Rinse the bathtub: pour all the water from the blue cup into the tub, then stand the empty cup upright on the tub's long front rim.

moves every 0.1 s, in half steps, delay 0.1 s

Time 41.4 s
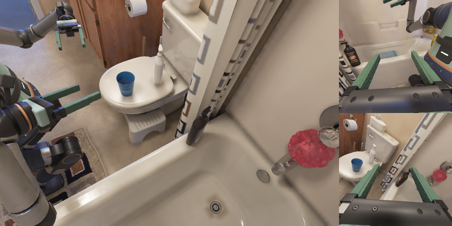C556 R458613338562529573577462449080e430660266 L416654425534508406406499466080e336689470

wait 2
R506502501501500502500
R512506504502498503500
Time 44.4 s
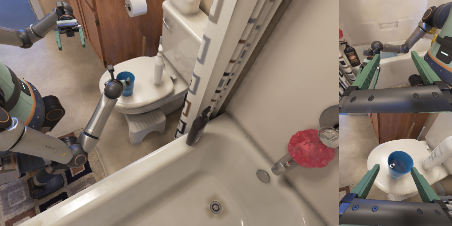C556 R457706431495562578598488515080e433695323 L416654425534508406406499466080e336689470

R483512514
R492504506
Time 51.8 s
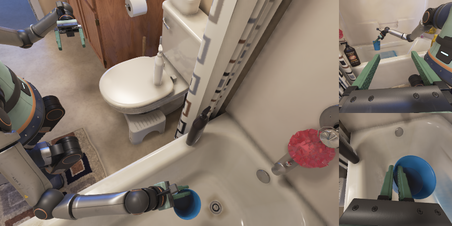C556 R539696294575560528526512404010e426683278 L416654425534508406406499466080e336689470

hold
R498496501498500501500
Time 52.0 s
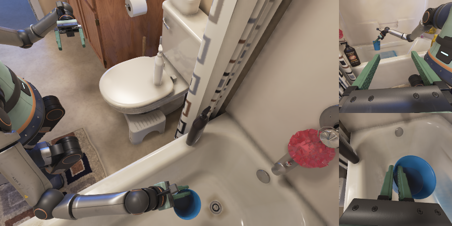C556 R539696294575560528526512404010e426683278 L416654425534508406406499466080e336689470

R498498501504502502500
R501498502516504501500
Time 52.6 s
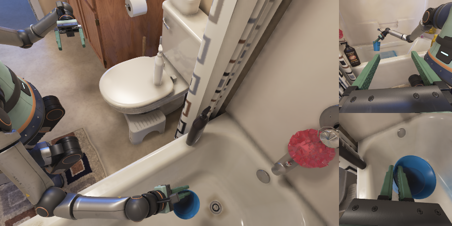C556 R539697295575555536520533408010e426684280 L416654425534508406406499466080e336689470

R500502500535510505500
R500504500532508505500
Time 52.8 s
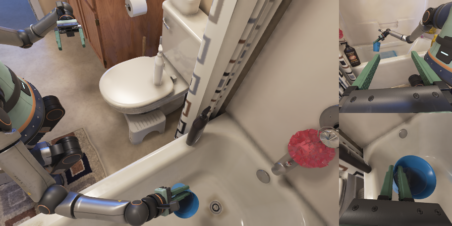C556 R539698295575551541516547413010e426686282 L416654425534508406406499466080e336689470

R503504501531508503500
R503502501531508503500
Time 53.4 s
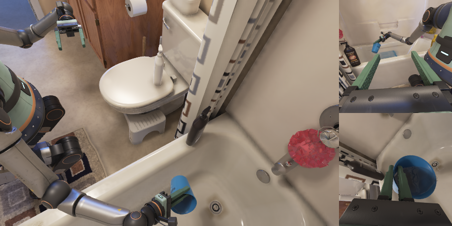C556 R540699295577538550506575434010e427689286 L416654425534508406406499466080e336689470

R502502499527506504500
R502502499528508505500
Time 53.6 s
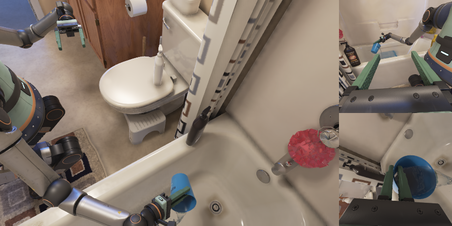C556 R540700295578534553504581442010e427689288 L416654425534508406406499466080e336689470

R502500499529508504500
R502502499531508503500e505510521
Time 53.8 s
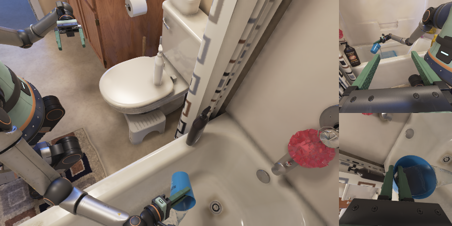C556 R541700294579529554500587451010e427690289 L416654425534508406406499466080e336689470

R502504499531508503500
R502504499532508505500
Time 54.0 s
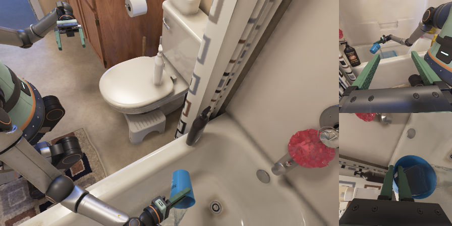C556 R541700294580524554498592462010e428691291 L416654425534508406406499466080e336689470

R503502498535508505500
R502504496538510506500
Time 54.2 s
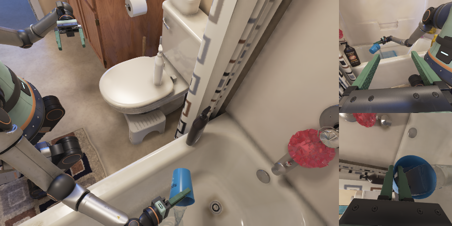C556 R541701294582517555495597478009e428692294 L416654425534508406406499466080e336689470

R502506496538510506500
R503506498539510505500
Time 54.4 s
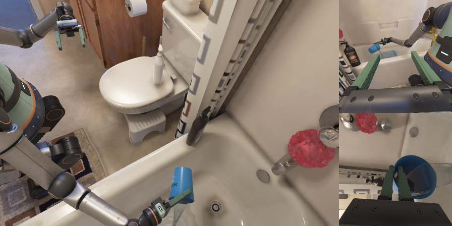C556 R541701293584512554493599489009e428692295 L416654425534508406406499466080e336689470

R503506498541510506500
R502506496541510506500
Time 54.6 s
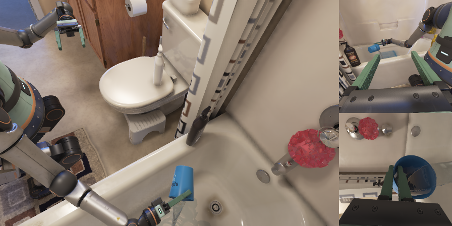C556 R542702293586504551490599508009e428694298 L416654425534508406406499466080e336689470

R502506496535508505500
R502504496527506504500
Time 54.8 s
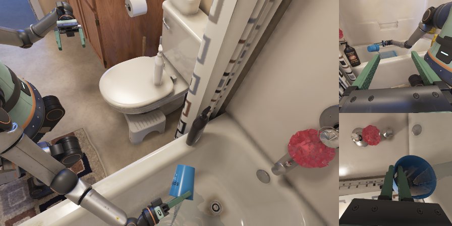C556 R542703293587499549489597522009e428694299 L416654425534508406406499466080e336689470

R502502496518506502500
R502502499
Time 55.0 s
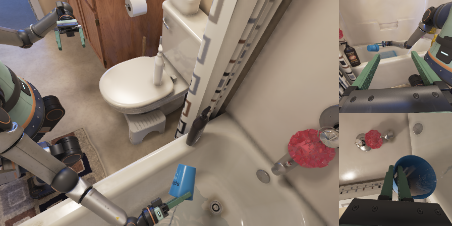C556 R542703292588496546489595530009e428695300 L416654425534508406406499466080e336689470

R500502500503500501500
hold
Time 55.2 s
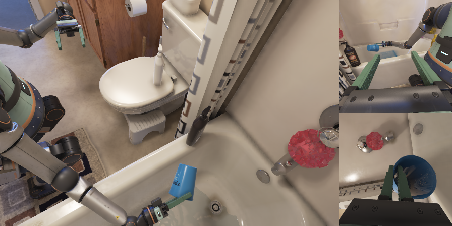C556 R542703292589495546489594531009e428695300 L416654425534508406406499466080e336689470

hold
hold
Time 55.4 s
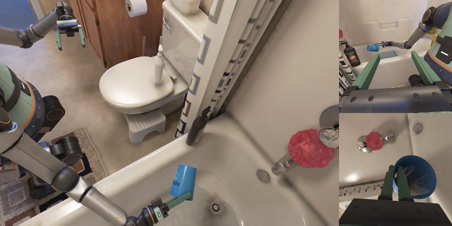C556 R542703292588495546489594531009e428695300 L416654425534508406406499466080e336689470

hold
hold
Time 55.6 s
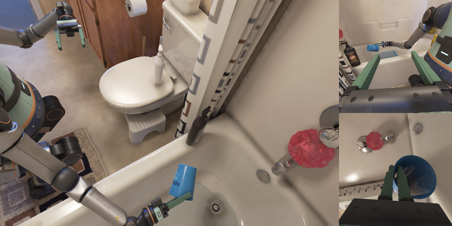C556 R542703292588495546488594531009e428695300 L416654425534508406406499466080e336689470

R498492504491498497500
R496486505479494495500e501498497
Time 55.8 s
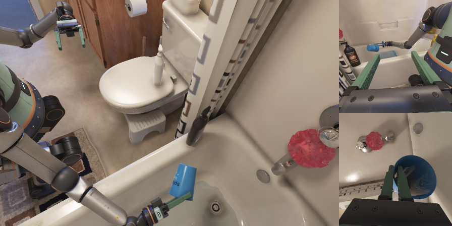C556 R542703292588496547489595530009e428695300 L416654425534508406406499466080e336689470

R491482508471490493500
R487478513466488489500
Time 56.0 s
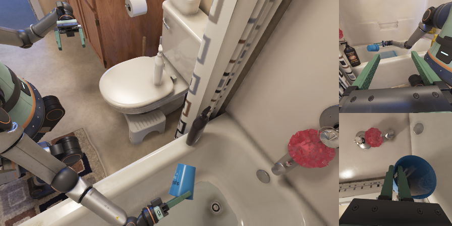C556 R541701293586499550491598518009e428694299 L416654425534508406406499466080e336689470

R479476522458486488500
R473476528452482487500
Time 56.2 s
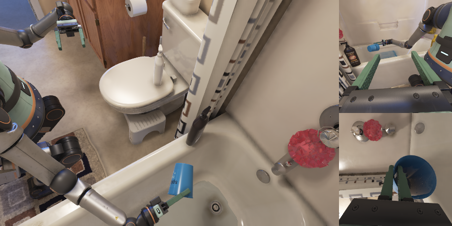C556 R540699295584502553494600506009e428695299 L416654425534508406406499466080e336689470

R466478535448482487500
R461482541447482486500e470514489
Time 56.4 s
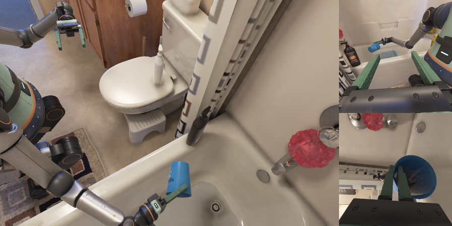C556 R536696299580511559500598481009e423696295 L416654425534508406406499466080e336689470

R456486545448482484500e467516491
R453492549449480486500e465514488
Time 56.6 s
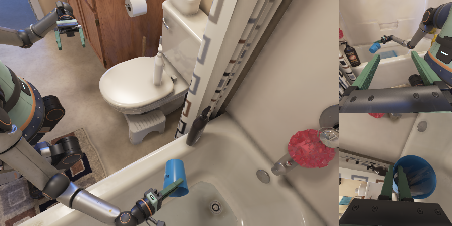C556 R532694303578517561506594466009e422697295 L416654425534508406406499466080e336689470

R450496551449482486500e463510484
R448498555447482486500e462508483
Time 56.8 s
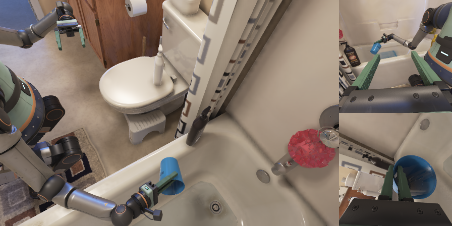C556 R525694310574527562515582445009e415699293 L416654425534508406406499466080e336689470

R449502557448482487500e466506482
R450506558449480486500e469504483
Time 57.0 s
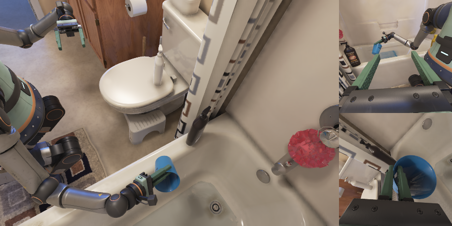C556 R521694315572534560521572434009e413700292 L416654425534508406406499466080e336689470

R451508560448480484500e473502485
R454512560448482487500
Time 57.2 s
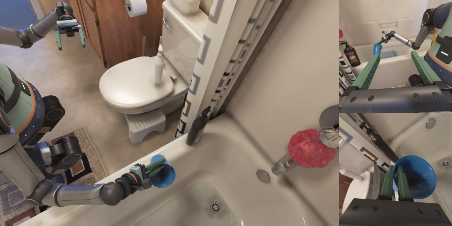C556 R514695323570544557533552421009e408700289 L416654425534508406406499466080e336689470

R457518561448482487500
R460520559449482486500
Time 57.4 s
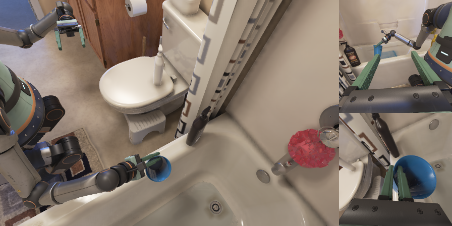C556 R510696328569550553538538416009e407700288 L416654425534508406406499466080e336689470

R467522554452482487500
R475522549455484487500
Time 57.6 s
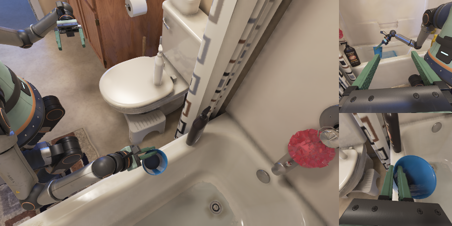C556 R506698335568556548546519413009e406700286 L416654425534508406406499466080e336689470

R482520541462488490500
R488516532471490493500
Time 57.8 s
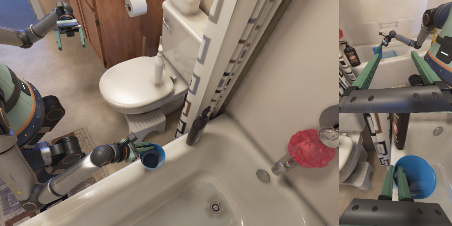C556 R503701341568561540552499414009e407699286 L416654425534508406406499466080e336689470

R493514524479492495500
R495510518489496498500
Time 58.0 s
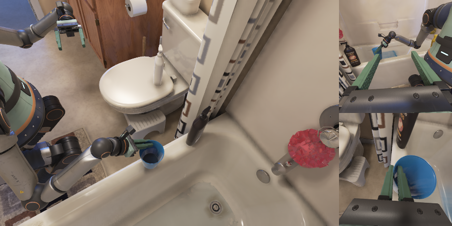C556 R502703343569562538554492416009e408698286 L416654425534508406406499466080e336689470

R497506509494498499500
hold
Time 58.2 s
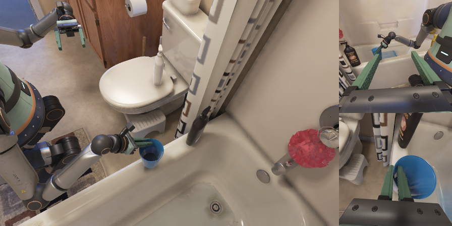C556 R502704345569563536555489417009e409698286 L416654425534508406406499466080e336689470

hold
hold
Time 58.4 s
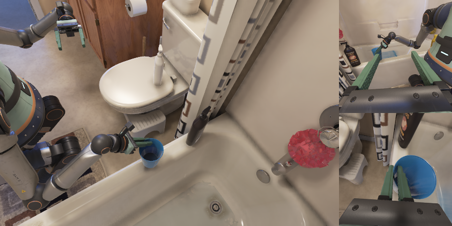C556 R502704345569563537555488417009e409699286 L416654425534508406406499466080e336689470

hold
R502502499
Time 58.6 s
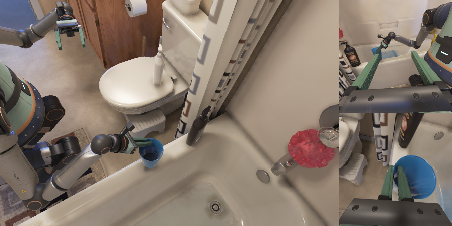C556 R502704345569563537555488417009e409699286 L416654425534508406406499466080e336689470

R502504499
R502506499499500503500
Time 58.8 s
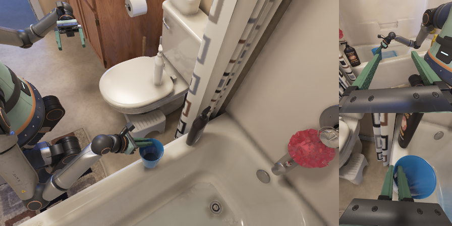C556 R502704345569563537555488417009e409699286 L416654425534508406406499466080e336689470

R502510499
R502510499
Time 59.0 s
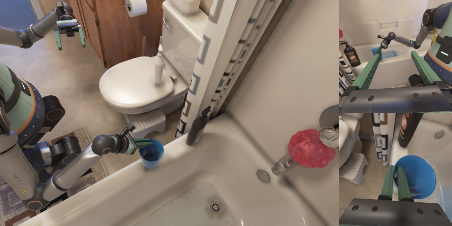C556 R502705345568564536555489417009e409698286 L416654425534508406406499466080e336689470

R500512500
R500512500
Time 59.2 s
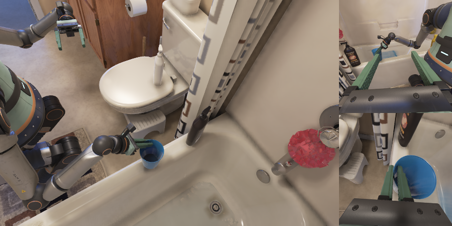C556 R502706345568564536555489417009e409699286 L416654425534508406406499466080e336689470

R500512500
R500510500
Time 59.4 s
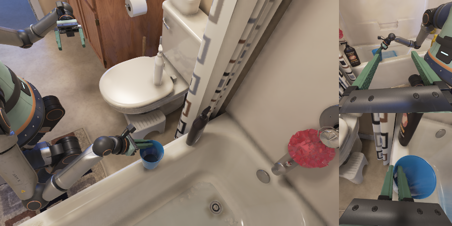C556 R502708345568564536555489417009e408699286 L416654425534508406406499466080e336689470

R500510500
R500510500
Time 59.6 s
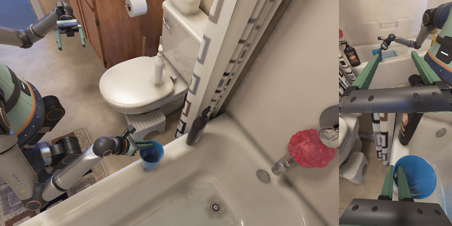C556 R502709345568564536555489417009e407699286 L416654425534508406406499466080e336689470

R500510500
R500510500
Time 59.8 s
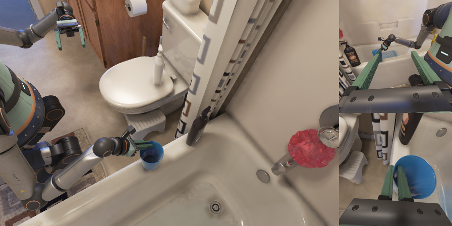C556 R502710345568564536555489417009e407699286 L416654425534508406406499466080e336689470

R500512500
R500500500
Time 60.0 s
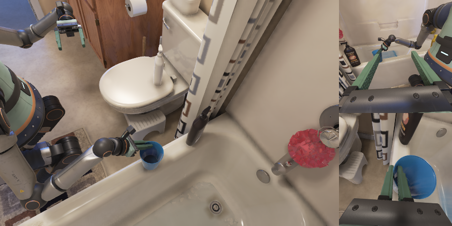C556 R502710345568563536555489417009e406699286 L415654425534508406406499466080e336689470

hold
hold
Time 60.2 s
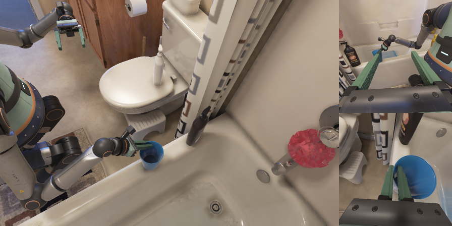C556 R502710345568564536555489417009e406699286 L416654425534508406406499466080e336689470

hold
hold
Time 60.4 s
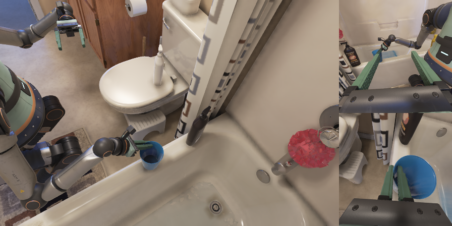C556 R502710345568564536555489417009e406699286 L416654425534508406406499466080e336689470

hold
R499500498501500502540
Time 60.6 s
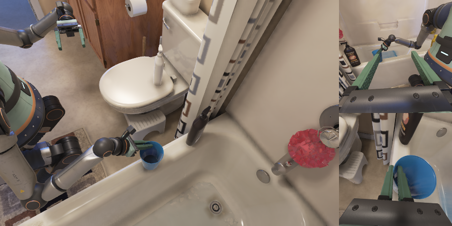C556 R502710345568564536555489417009e406699286 L416654425534508406406499466080e336689470

R499500498501500502540
R500500500500500500540
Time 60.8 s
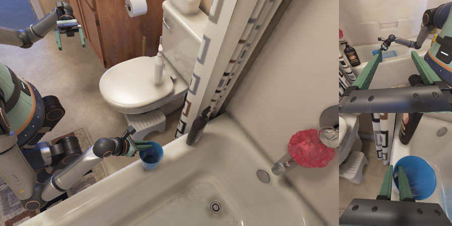C556 R502710345568564537555490417021e406699286 L416654425534508406406499466080e336689470

R500500500500500500539
hold
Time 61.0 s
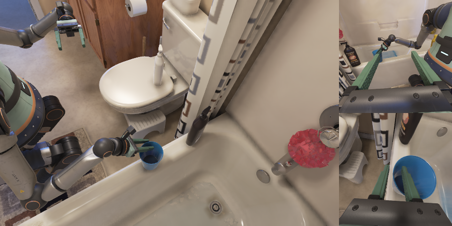C556 R502710345568564537555489417035e406699286 L416654425534508406406499466080e336689470

R500500500
hold
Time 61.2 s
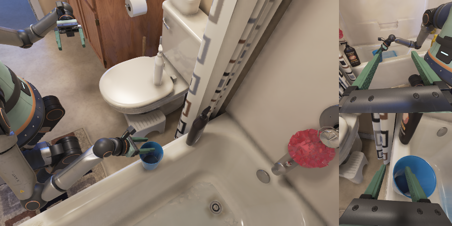C556 R502710345568564537555490417057e406699286 L416654425534508406406499466080e336689470

hold
R497496499
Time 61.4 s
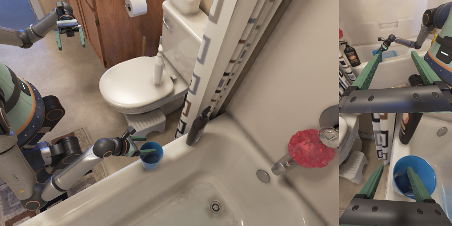C556 R502710345568564537555490417060e406699286 L416654425534508406406499466080e336689470

R494488499
R489478495
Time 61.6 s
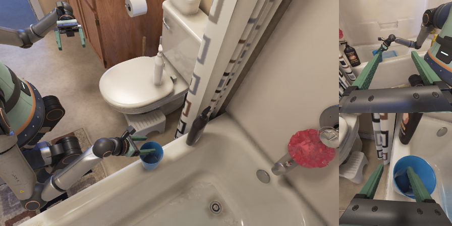C556 R501709344568564537555490417060e406699286 L416654425534508406406499466080e336689470

R484464491
R479452487
